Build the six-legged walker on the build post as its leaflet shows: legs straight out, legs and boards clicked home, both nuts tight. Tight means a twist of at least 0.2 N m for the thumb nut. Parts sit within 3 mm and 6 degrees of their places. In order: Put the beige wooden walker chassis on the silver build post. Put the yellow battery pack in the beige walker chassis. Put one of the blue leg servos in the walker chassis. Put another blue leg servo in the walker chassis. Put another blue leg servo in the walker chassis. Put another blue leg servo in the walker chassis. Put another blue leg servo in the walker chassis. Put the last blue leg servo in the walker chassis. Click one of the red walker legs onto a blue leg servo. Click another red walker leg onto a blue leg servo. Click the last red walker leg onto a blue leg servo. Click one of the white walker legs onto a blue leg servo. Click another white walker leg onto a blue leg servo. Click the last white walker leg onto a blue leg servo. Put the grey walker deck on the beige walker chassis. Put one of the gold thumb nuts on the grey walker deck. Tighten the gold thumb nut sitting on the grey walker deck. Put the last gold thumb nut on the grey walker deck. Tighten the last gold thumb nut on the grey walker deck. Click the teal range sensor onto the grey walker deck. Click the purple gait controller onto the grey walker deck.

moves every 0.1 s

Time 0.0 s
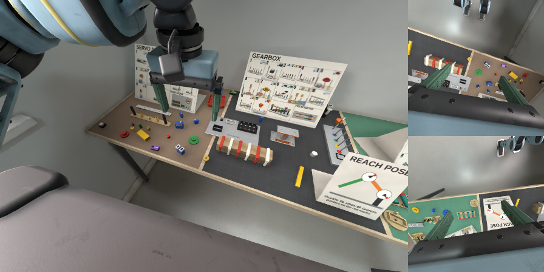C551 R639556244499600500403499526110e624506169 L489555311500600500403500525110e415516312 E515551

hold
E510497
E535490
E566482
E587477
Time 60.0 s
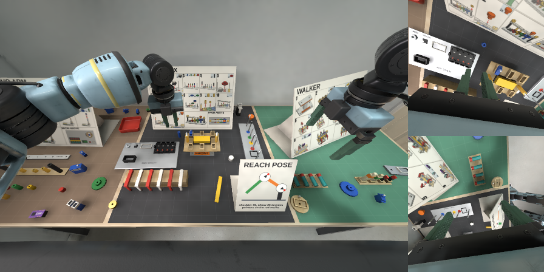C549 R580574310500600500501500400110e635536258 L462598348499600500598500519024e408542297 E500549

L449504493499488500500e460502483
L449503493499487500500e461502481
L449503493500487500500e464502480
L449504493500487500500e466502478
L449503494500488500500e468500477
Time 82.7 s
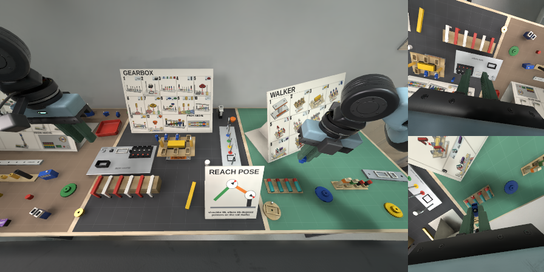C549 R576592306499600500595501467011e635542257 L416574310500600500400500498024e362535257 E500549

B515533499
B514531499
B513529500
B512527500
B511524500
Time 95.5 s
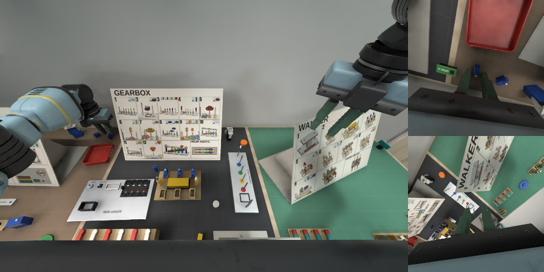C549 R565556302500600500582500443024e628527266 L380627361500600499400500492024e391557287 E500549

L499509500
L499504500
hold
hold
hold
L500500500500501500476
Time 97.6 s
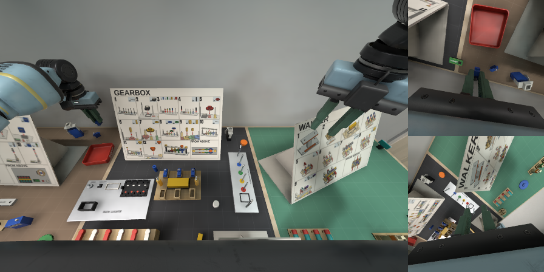C549 R565556302500600500582500443024e628526266 L380603359500600499400500493011e383545283 E500549

L502492478
L502498472
L503500470
L503500470
L505498471
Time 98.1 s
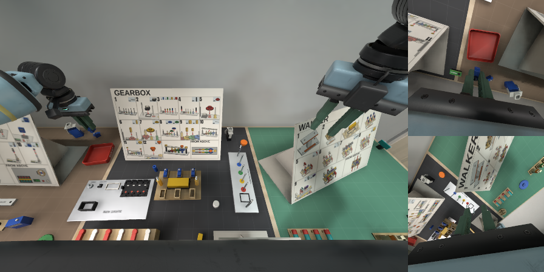C549 R565556302500600500582500443024e628527266 L382601345500600500400500493011e370544269 E500549

L508496471
L515490471
L523483471
L529477472
L533473472e495489491
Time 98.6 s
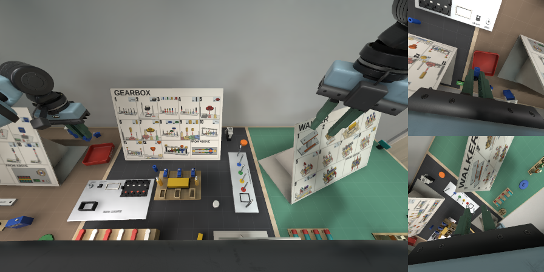C549 R565556302500600500582500443024e628527266 L390595330500600500400500493011e362542258 E500549

L534472472
L534472473499500500500
L534473473
L533474474
L527479479
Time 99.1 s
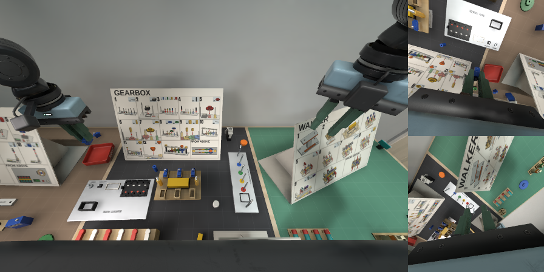C549 R565556302500600500582500443024e628527266 L410579314500600500400500493011e362537257 E500549

L519485486
L511491492
L505496497
hold
hold
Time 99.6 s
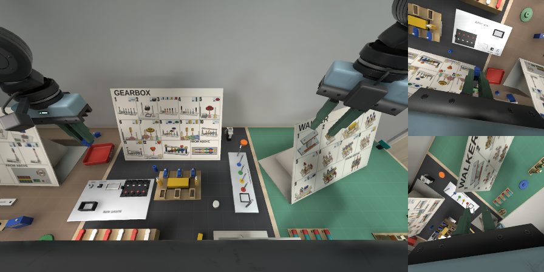C549 R565556302500600500582500443024e628527266 L416575310500600499400500493011e362536258 E500549

hold
B497502500
B488508500
B476516499
B465524498
B458529498
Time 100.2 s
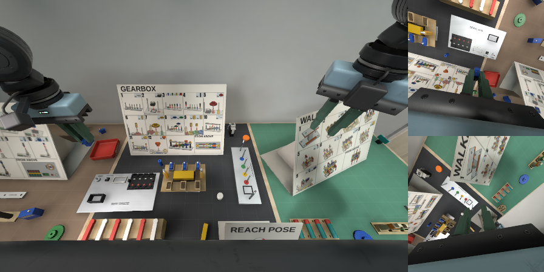C549 R565556302500600500582500443024e627526265 L416575310500600499400500493011e362536257 E500549

B456530499
B459527499
B466522499
B476516499
B489508499
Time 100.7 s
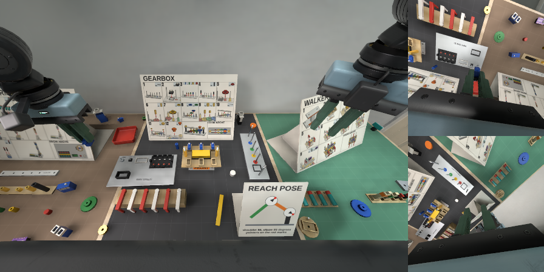C549 R565556302500600500582500443024e628527267 L416574310500600500400500493011e363536259 E500549

hold
hold
hold
hold
hold
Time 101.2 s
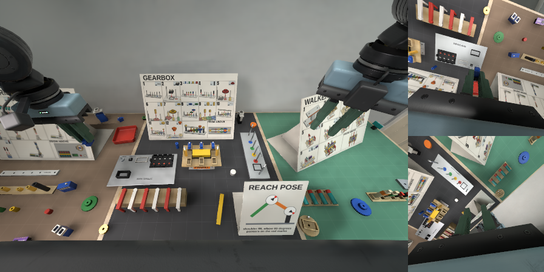C549 R565556302500600500582500443024e628527266 L416575310500600499400500493011e362536258 E500549

hold
hold
hold
hold
L503501499500505500500
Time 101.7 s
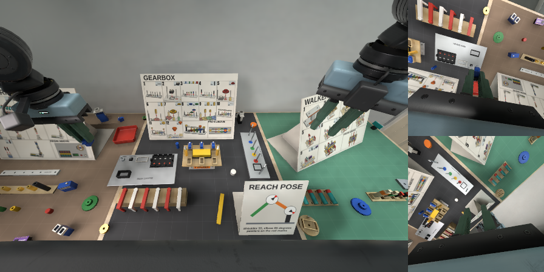C549 R565556302500600500582500443024e628527266 L416575310500600499400500493011e362536258 E500549

L508502500500512500500
L516504501500521500500
L522506502500530500500
L526507503500535500500
L528508503501537500500e513501519
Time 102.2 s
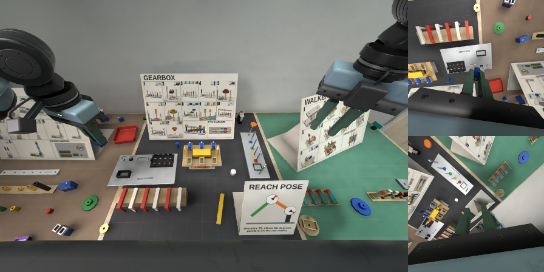C549 R565556302500600500582500443024e628527266 L423577310500600499405500531011e366537265 E500549

L528508503501537500500e514500519
L528508503500537500500e514502519
L528508503500538500500e515503519
L528507503500538500500e517501519
L528507502500537500500
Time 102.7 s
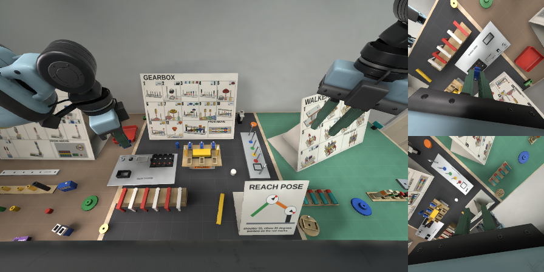C549 R565556302500600500582500443024e628526266 L439581312499600500449500586011e375537275 E500549

L528508502501537500500
L528508503501538500500
L528507503500538500500
L528507503500538500500
L528507503500538499500e521502515
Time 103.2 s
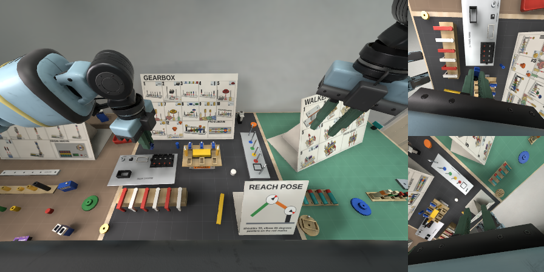C549 R565556302500600500582500443024e628527266 L456586314499600500526500596011e386541285 E500549

L528508503500537499500e521501514
L528507503501537500500e522502514
L528508502501538500500e524504514
L528507503500538500500e525504513
L527507503500537500500e523504511
